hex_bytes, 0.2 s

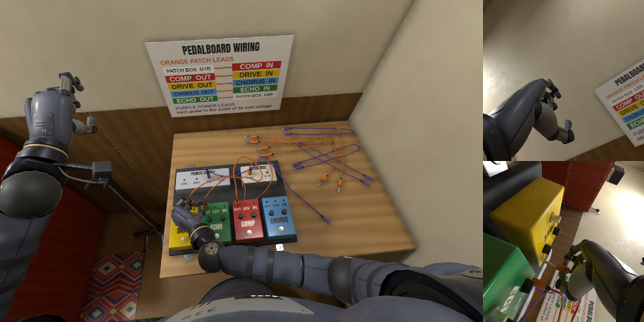R -162 641 290, 7 35 93, -100 -1 7, 2, tips 19 34 106, 19 57 108, 7 45 62, -10 44 55, -22 43 50. L -334 308 366, -9 51 86, 6 86 -50, 33, tips 16 -14 110, 15 -80 110, 6 -43 74, -10 -40 66, -21 -39 60. Base. Head -6 55. Camera 745, 0 82 57, 100 0 0

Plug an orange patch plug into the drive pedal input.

8087F880A800800800FFF800800800800800800800800800800800800800800800800800800800800800A7E800800800800800800800800800800800800800800800800800800800800
